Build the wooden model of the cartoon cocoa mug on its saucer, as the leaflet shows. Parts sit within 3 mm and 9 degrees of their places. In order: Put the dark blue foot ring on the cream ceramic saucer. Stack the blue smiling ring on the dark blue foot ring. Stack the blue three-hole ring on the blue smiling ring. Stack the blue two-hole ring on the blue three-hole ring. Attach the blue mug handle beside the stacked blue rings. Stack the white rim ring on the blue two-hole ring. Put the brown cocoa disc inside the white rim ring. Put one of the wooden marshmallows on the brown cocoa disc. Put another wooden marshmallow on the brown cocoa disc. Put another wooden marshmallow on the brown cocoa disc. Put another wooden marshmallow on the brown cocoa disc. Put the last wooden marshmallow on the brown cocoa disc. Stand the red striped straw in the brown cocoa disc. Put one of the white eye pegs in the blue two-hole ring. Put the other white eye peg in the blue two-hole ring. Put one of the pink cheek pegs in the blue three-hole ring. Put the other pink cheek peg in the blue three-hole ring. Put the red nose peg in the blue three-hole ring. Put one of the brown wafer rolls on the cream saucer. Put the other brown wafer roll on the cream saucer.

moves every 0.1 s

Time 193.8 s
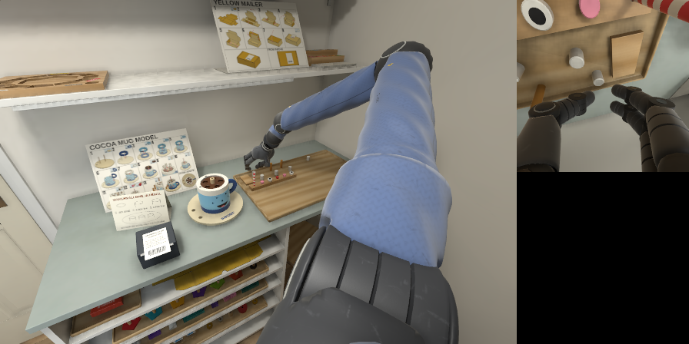C532 R495652505462582543409475467025t500475677i515523678m485523678e590519400 E440532

hold
hold
hold
R502506499
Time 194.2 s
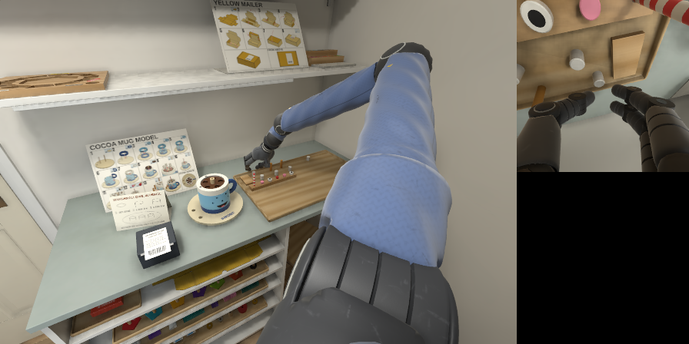C532 R495652506462582543409475467025t500475677i515523678m485523678e591520401 E440532

R503513498
R502514498
R501509499
R501504499
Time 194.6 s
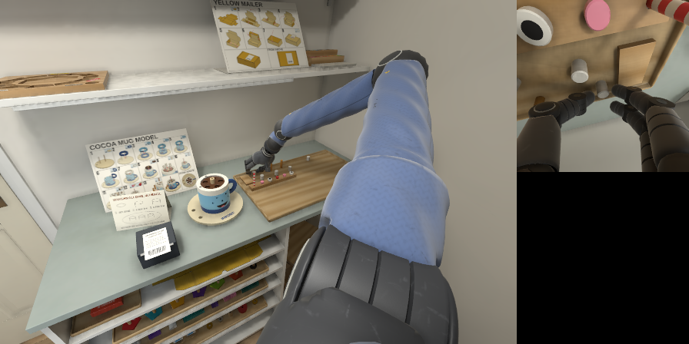C532 R495658505462582543409475467025t500475677i515523678m485523678e591524402 E440532

hold
hold
R500497498
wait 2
Rt500505500i500495500m500496500
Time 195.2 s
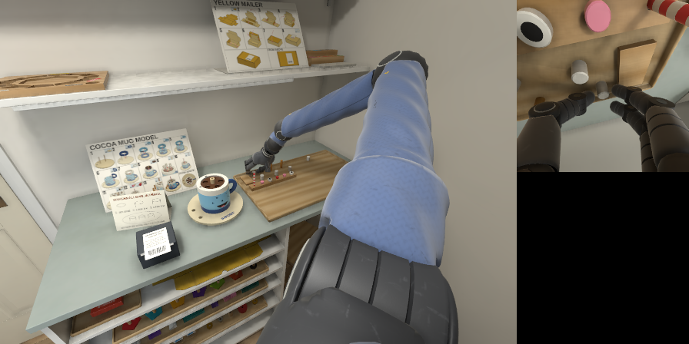C532 R495658505462582543409475467025t500475677i515523678m485523678e591524402 E440532

hold
Rt500505500i500495500m500496500
Rt500505500i500495500m500496500
Rt500505500i500495500m500496500
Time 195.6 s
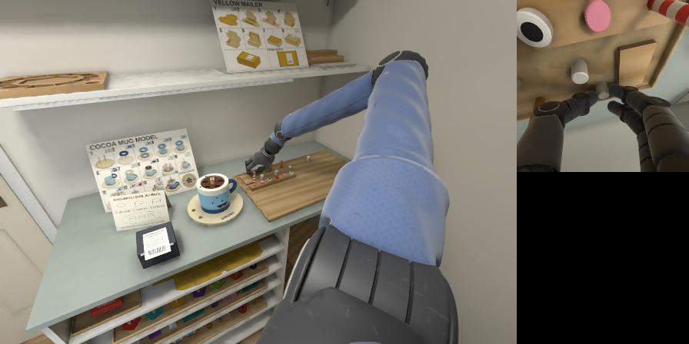C532 R495658505462582543409475467014t500481677i515518678m485518678e591524402 E440532

Rt500500499i500499500m500496500
Rt500499499i500500499m500496500
Ri500500499m500496500
Rm500496500
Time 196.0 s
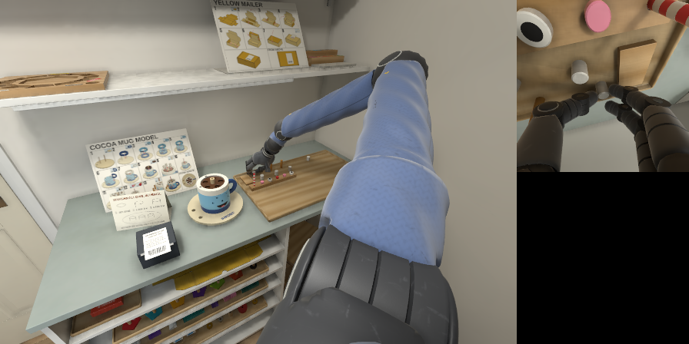C532 R495658505462582543409475467013t500480676i515518678m485514678e591524402 E440532

Rm500496500
Rt500499500m500496500
Rm500496500
Rm500496500
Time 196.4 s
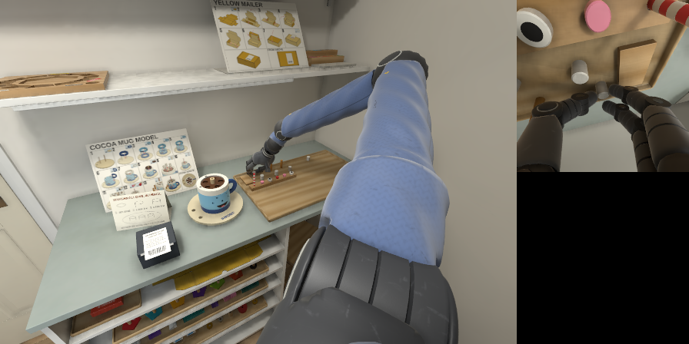C532 R495658505462582543409475467012t500479676i515518678m485509678e591524402 E440532

Rt500504499i500497499m500498499
Rt500509497i500493498m500496498
Rt500512496i500491497m500494497
R500494499i500491497
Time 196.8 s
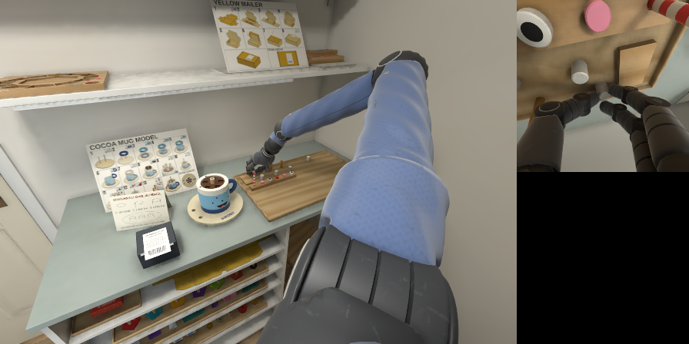C532 R495658505462582543409475467005t500484675i515518678m485504676e591524402 E440532

R500486499i500489496
R500480498i500488496m500498499
R501479498
R500484498
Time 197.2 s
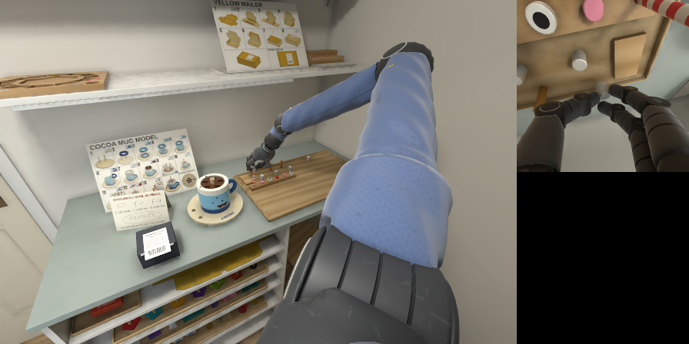C532 R496651506462582544409476467003t500484675i515518678m485502675e591520400 E440532

R500491499
hold
hold
hold
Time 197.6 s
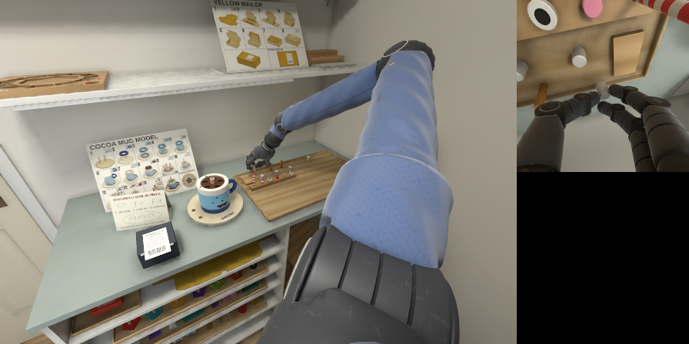C532 R495650506462582543409475467003t500484675i515518678m485502675e591519400 E440532

R499488496500499500500e497496500
R496477493
R488465484500498500500
R480459474499496501500
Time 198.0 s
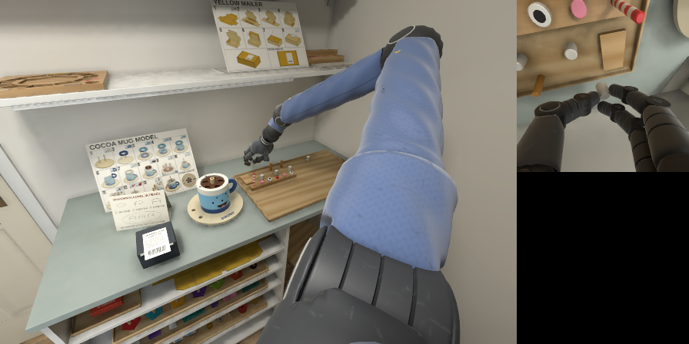C532 R492640501461582542410475465003t500484675i515518678m485502674e591512397 E440532

R473462464498495501500
R467468459498494501500e498483493
R463474456498493501500e497486495
R462478454498492502500e499491496
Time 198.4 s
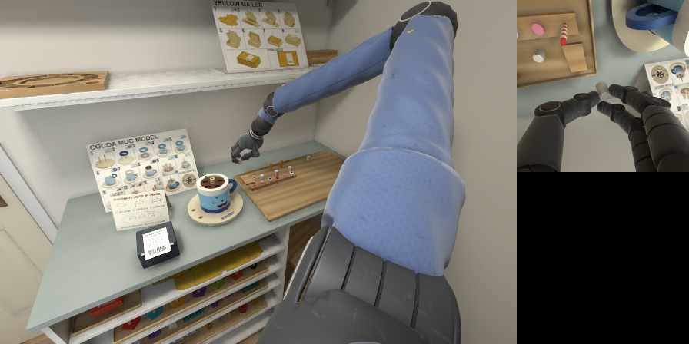C532 R479629486457582538413473459003t500484675i515518678m485502674e591502393 E440532

R462481452498492502500e499495498
R462484451497492502500e497499501
R461487452497492502500e496502503
R460490452498493502500e495504505
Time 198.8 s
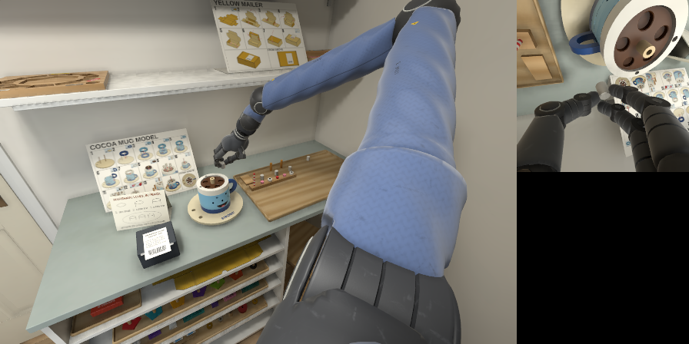C532 R463622465451582530419470450003t500484675i515518678m485502674e590499392 E440532

R463494455498493502500e494507507
R468497460498493502500e495508508
R476500470499495502500e496510508
R484501479499497502500e497510507
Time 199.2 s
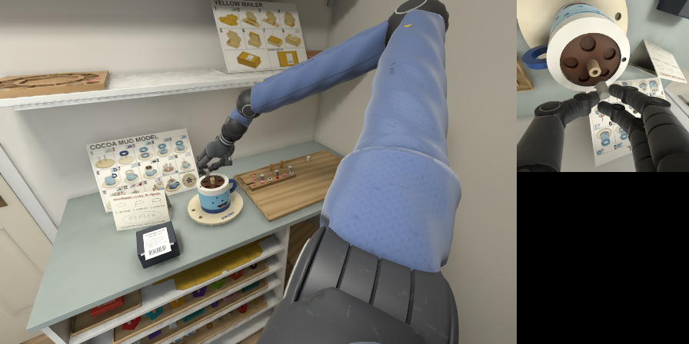C532 R448622447447581524425467443003t500484675i515518678m485502674e587500395 E440532

R493500489
hold
R500498498
Rt500507498i500487495
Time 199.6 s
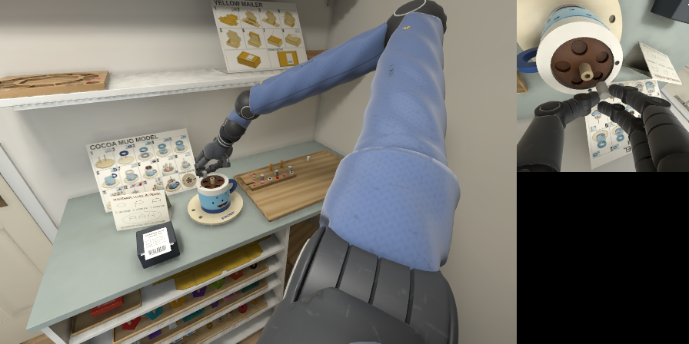C532 R447622445446581523425466443003t500484675i515518678m485502674e586501395 E440532

R500499499
R500503499
R500508498
R500511498
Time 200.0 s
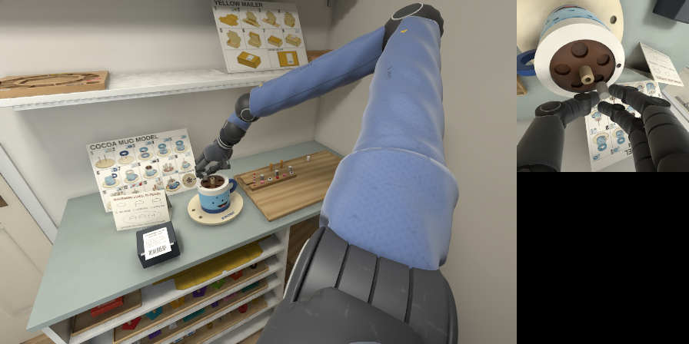C532 R447625445446581522425466443003t500484676i515518678m485502674e586503396 E440532

R500509498
R500504498
R500500498
hold
hold
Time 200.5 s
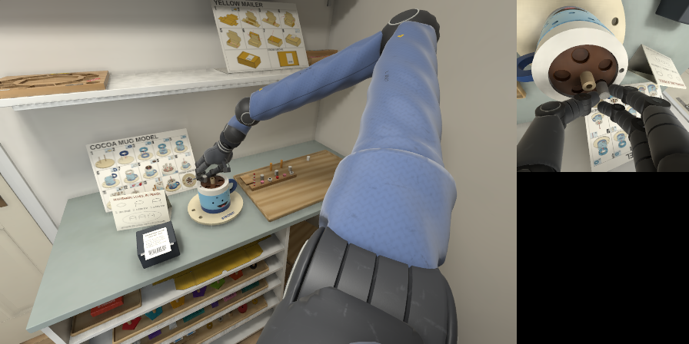C532 R447627445446581522425466443003t500484676i515518678m485502674e586505397 E440532

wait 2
R500499498501500499500
R500500498
R500501498
R501501498
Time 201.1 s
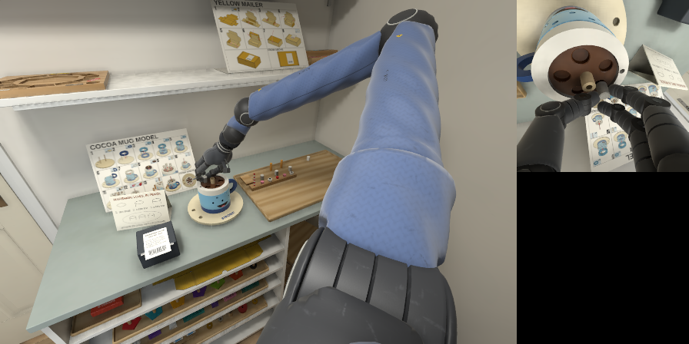C532 R446628445446581523425467443003t500484676i515518678m485502674e585505398 E440532

R501501499
hold
hold
hold
R500499498
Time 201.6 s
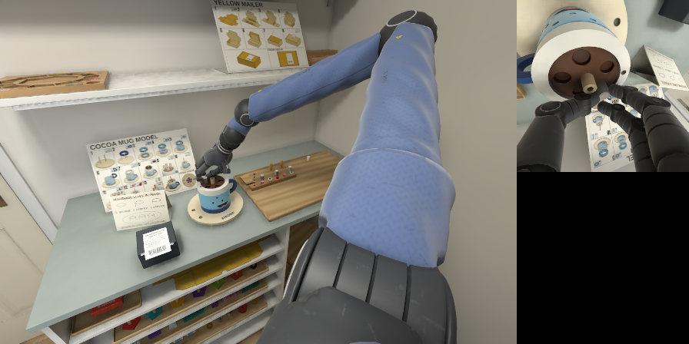C532 R447628445446581523425467443003t500484676i515518678m485502674e585505398 E440532

R501500498
R501500499
R501498500
R501498501
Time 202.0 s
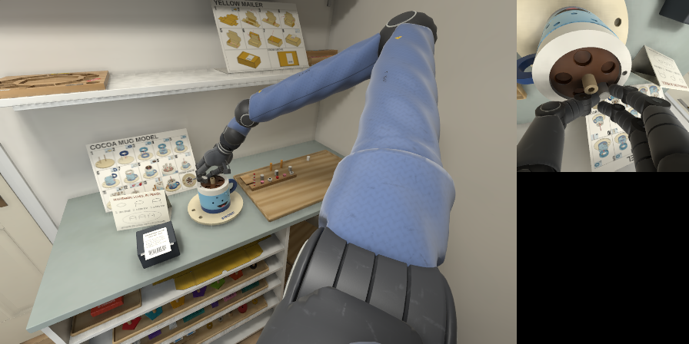C532 R447629445446581523425467443003t500484676i515518678m485502674e585506398 E440532

R500498501
R500499501
hold
R501498500
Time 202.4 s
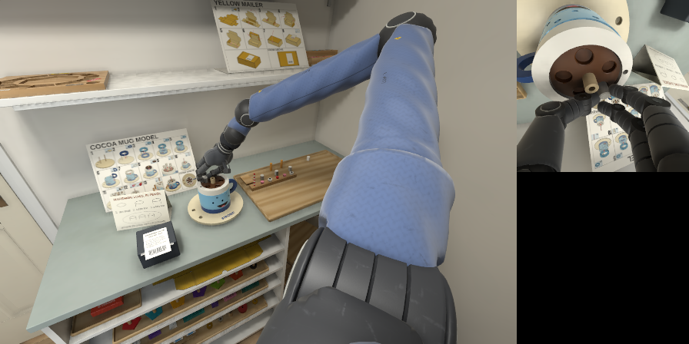C532 R447629446446581523425467443003t500484676i515518678m485502674e585506398 E440532

hold
R500498497
R500498495i500486495m500499500
R500498495
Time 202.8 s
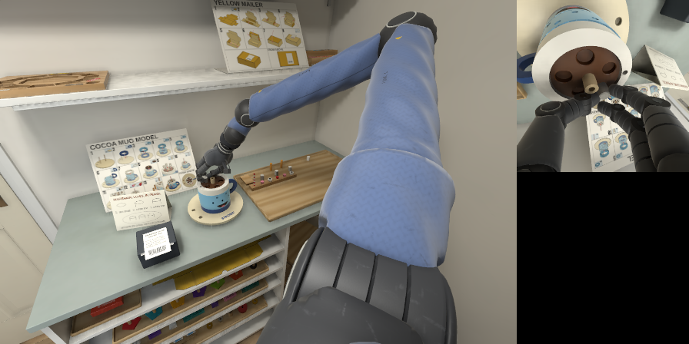C532 R447629445446581523425467443003t500484676i515518678m485501674e586506398 E440532

hold
hold
hold
Rt500504499i500493498
Rt500500499i500499500
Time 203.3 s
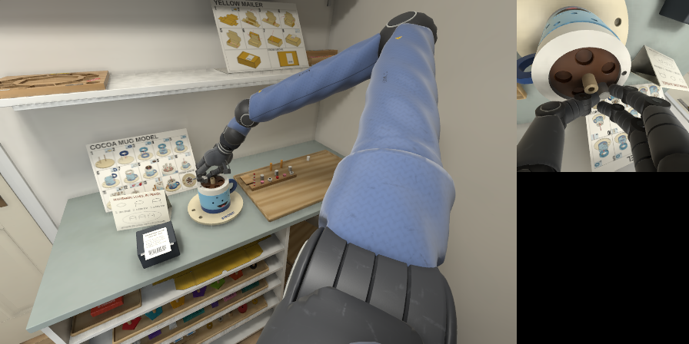C532 R447629445446581523425467443003t500484676i515518678m485501674e586506398 E440532

Rt500498500i500501500m500502500
Rt500497500i500503500m500503500
Rt500496500i500504499m500505500
Rt500494500i500504499m500511501
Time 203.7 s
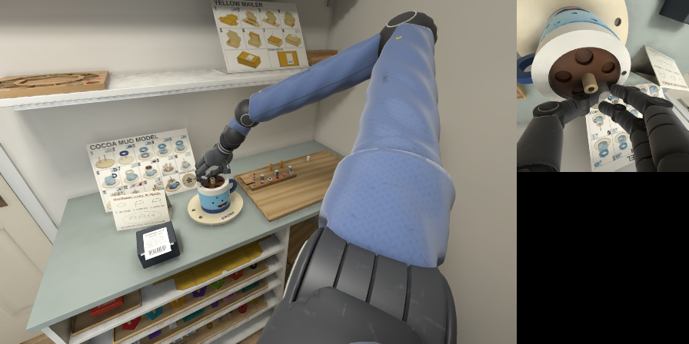C532 R447629445446581523425467443009t500481675i515522678m485504674e586506398 E440532

Rt500493501i500503500m500515503
Rt500493501i500499500m500513503
R500496499t500494502m500509502
R500490499t500494502m500505501e499495498
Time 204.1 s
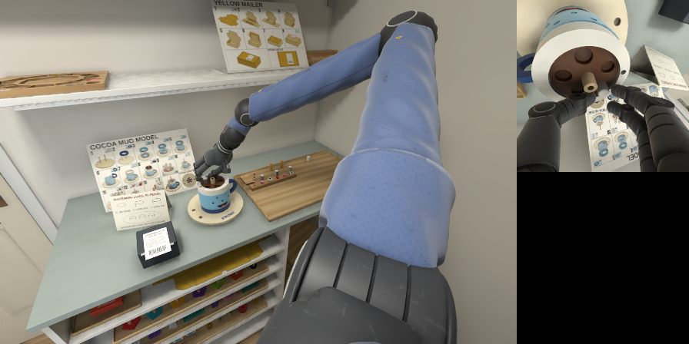C532 R447628445446581523425467443022t500475676i515522678m485519677e586506398 E440532

R500485499
R500484498t500502500i500499500
R500487498t500504500
hold
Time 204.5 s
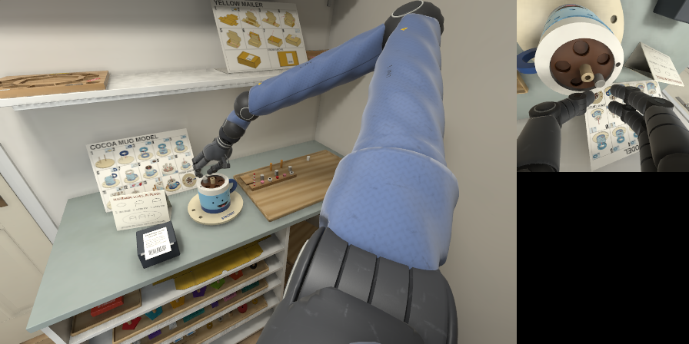C532 R447623445447581523425467443023t500475677i515521678m485520678e586502396 E440532

hold
hold
hold
R508494504501497500500t500498499i500503500m500503500
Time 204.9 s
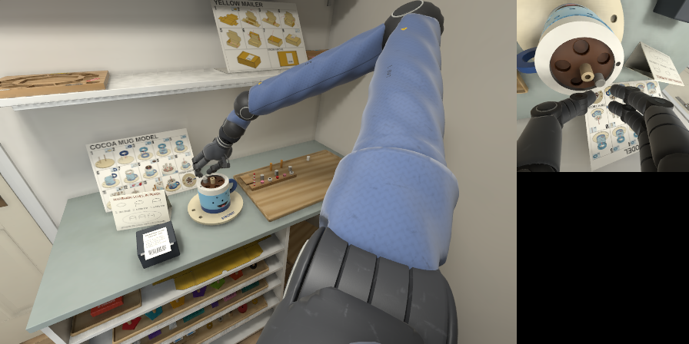C532 R447623445447581523425467443021t500477677i515521678m485520678e586501396 E440532

R517491513501494499500
R530492524501490498500t500498500e511493491
R541496534501486498500e511494491
R547501540501483498500e509498494
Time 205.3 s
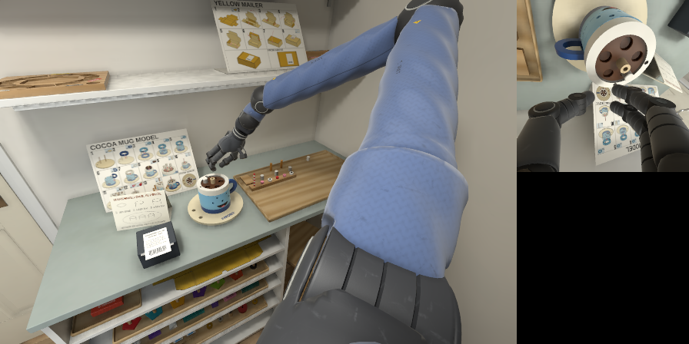C532 R461621458445582515436470430026t500475677i515524678m485523678e590498391 E440532

R549506541502483498500e504503499
R549510542502483499500e500508504
R549513542502483499500e496513509
R549518540502484500500e493518514
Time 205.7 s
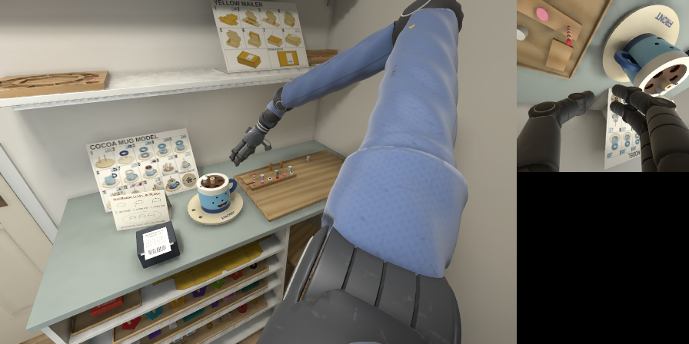C532 R479625474444583504454472416026t500475677i515524678m485523678e591499392 E440532

R547521539502485500500
R545527538502485500500
R542533535502486501500
R535538529502488501500
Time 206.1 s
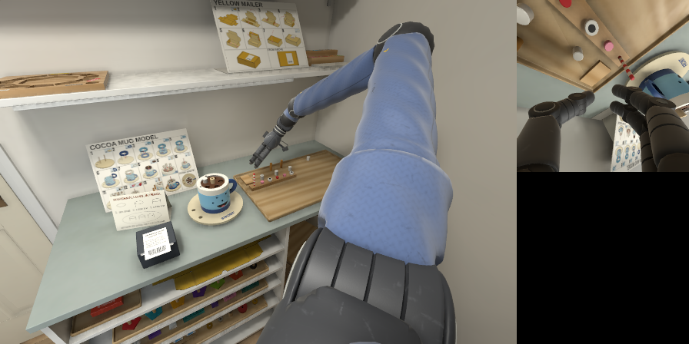C532 R501639493443582491477474406026t500475677i515524678m485523678e586510399 E440532

R526539521502492501500
R515533511502496500500
R507522503
R502510499
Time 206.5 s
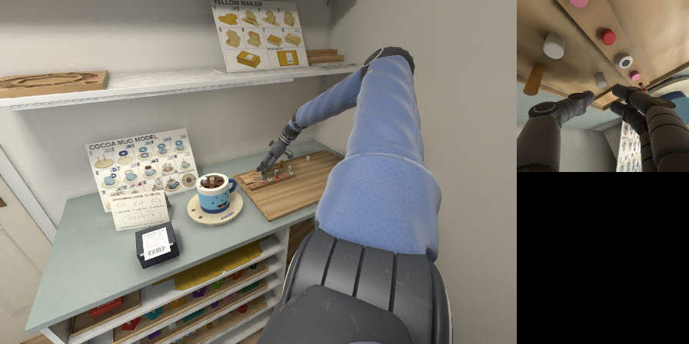C532 R506652498443582488483475405026t500475677i515524678m485523678e583522404 E440532

R500501498501500500500
hold
hold
hold
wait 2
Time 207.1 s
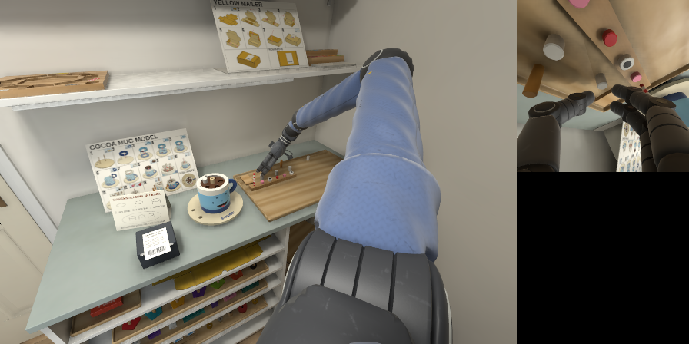C532 R506653498443582489484476404026t500475677i515524678m485523678e583523405 E440532

R499497497
hold
hold
hold
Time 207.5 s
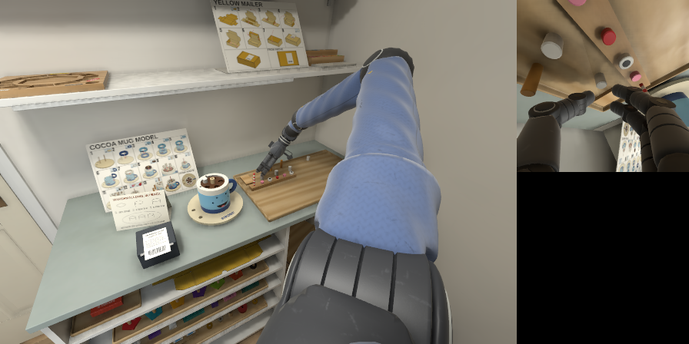C532 R506653498443582489483476404026t500475677i515524678m485523678e583523405 E440532

R500504498
R500510497500500499500
R500511497
R500509498
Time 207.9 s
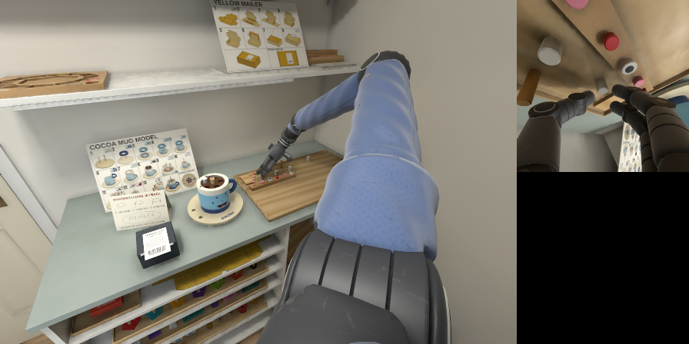C532 R506656498444582489483476404026t500475677i515524678m485523678e583525406 E440532

hold
hold
R501497497
hold
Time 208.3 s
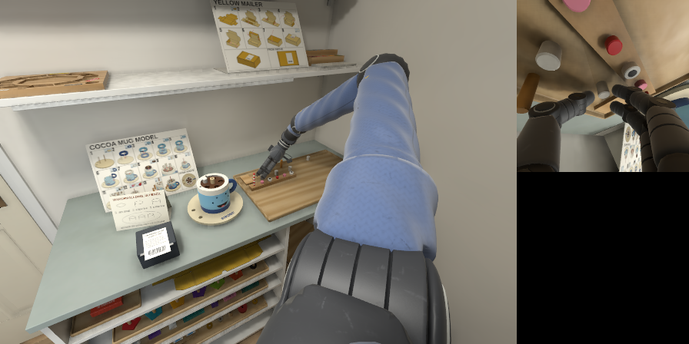C532 R506658498444582489483476404026t500475677i515524678m485523678e583526406 E440532

R500498498t500505500i500497501m500497501
Ri500496501m500496501
Rt500506500i500495500m500496500
Rt500506500i500494500m500494500
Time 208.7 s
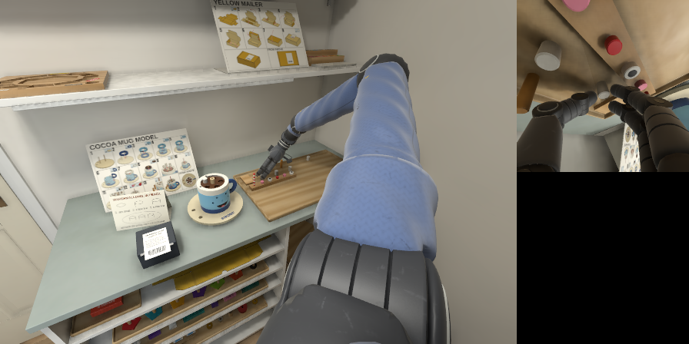C532 R506658498444582489483476404018t500480677i515521679m485520678e583526406 E440532

Rt500505500i500494500m500494500
Rt500501500i500499500m500495500
Rm500494500
Rm500494500
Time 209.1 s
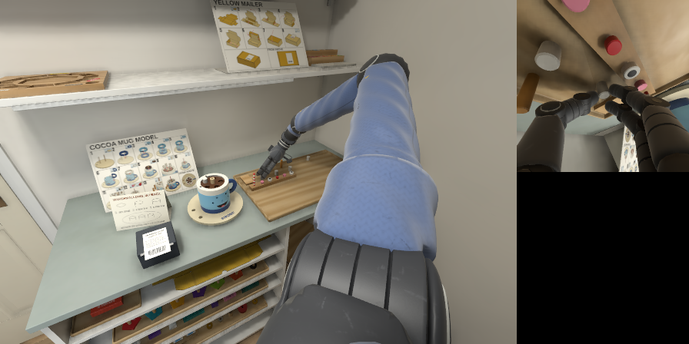C532 R506658498444582489483476404012t500482677i515519679m485514678e583526406 E440532

Rm500494500
Rt500502499i500497499m500499499
Rt500506498i500494498m500498498
Rt500511496i500491497m500495497
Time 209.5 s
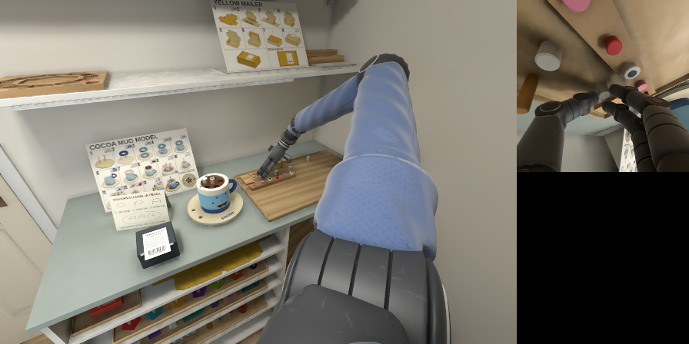C532 R506658498444582489483476404009t500482677i515519679m485509677e583526406 E440532

R500496498t500513495i500489496m500493497
R500490498
R501482498t500510496i500487496
R500478498
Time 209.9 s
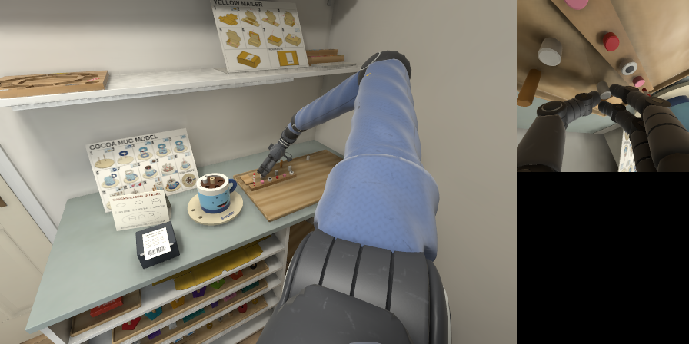C532 R506655498444582489483476404003t500486676i515519679m485503675e583524405 E440532

R500481497
R500488498i500486495
hold
hold
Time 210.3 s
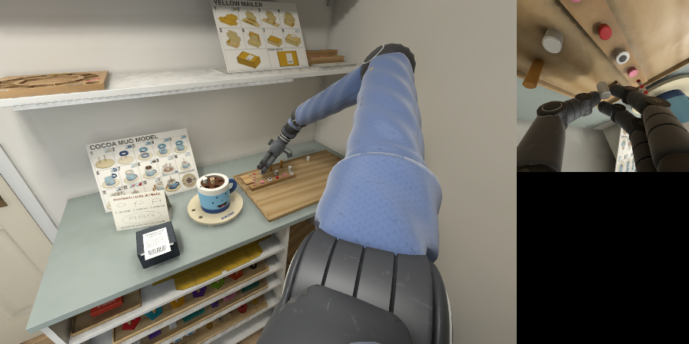C532 R506650498444582489483476404003t500486676i515520679m485503675e583521404 E440532

hold
hold
R501497498
R501497498
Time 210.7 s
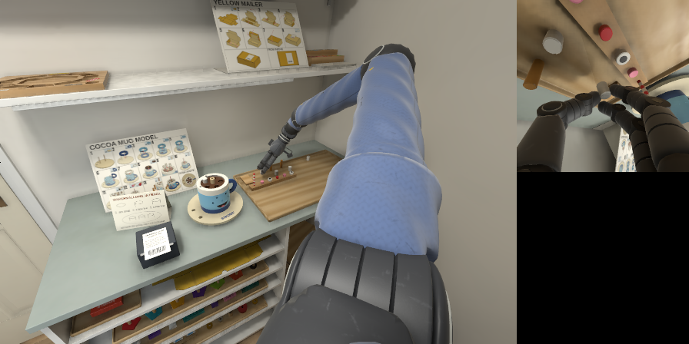C532 R506650498444582489483476404003t500486676i515520679m485503675e583521404 E440532

hold
hold
R499487496500502500500
R495475492500505500500e504488494
R486465484500512500500e503471488
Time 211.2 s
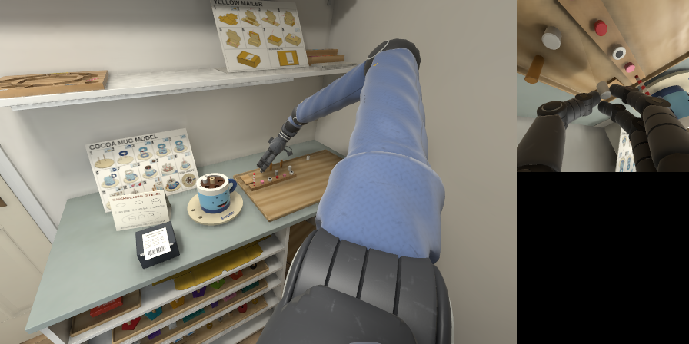C532 R505645496444582491480475405003t500486676i515520679m485503675e585517402 E440532

R477462476499519500500e499457483
R468463469498526500500e497452479
R460467461498533501500e503458476
R455472456498538502500e509469477
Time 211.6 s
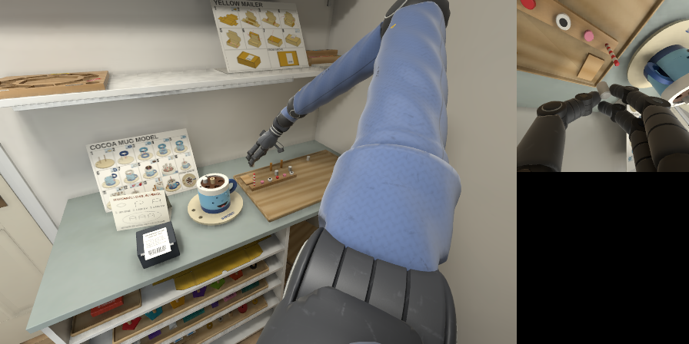C532 R492631485444582511446474420003t500486676i515519679m485503675e585494392 E440532

R455476454498540502500e506479483
R456480456498539502500e496486493
R458485460498536501500e485490502
R460488464499533502500e473493509
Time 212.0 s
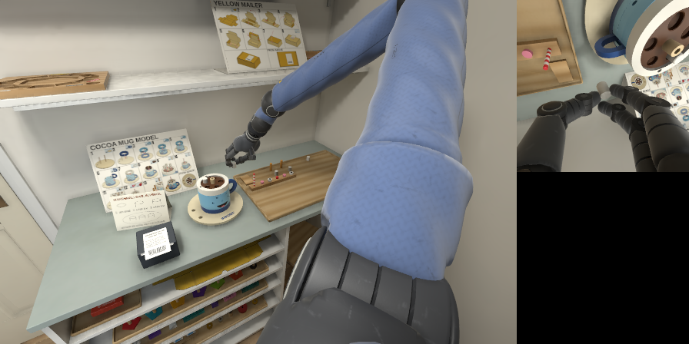C532 R473623467457582538412470464003t500486676i515520679m485503675e584485387 E440532

R464492467499529502500t500508497e471503516
R468494470499526502500e475517523
R474495475499523502500e473517523
R479496479499519501500e463506518
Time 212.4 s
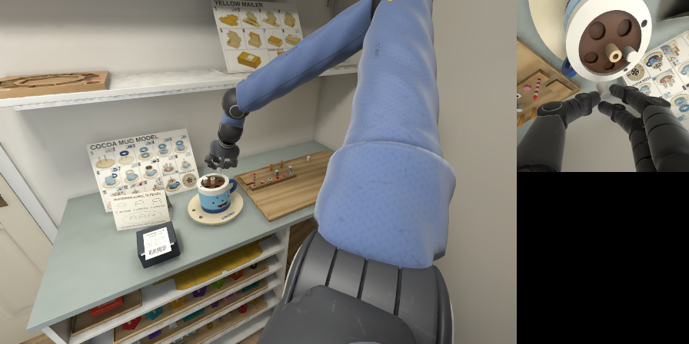C532 R460621455473581551406467502003t500485676i515519679m485503675e572488394 E440532

R485497486500512500500
R493498492
hold
hold
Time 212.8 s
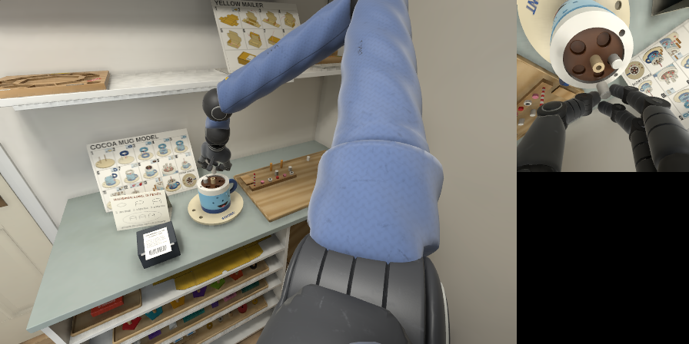C532 R456622451478582554406467512003t500485676i515519679m485503675e564486396 E440532

hold
hold
R499498499
R499499499
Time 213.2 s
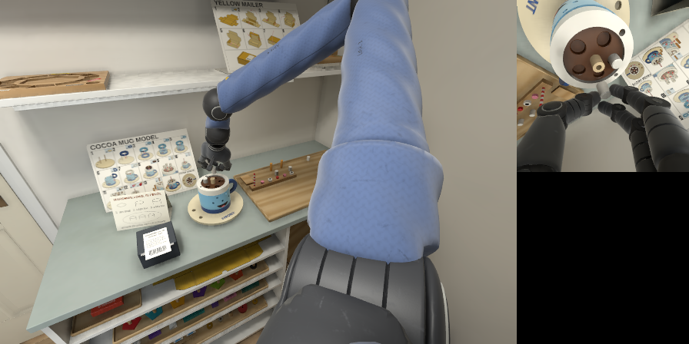C532 R456622451478582553406467512003t500485676i515519679m485503675e563486396 E440532

R499499499
hold
Ri500485494
hold
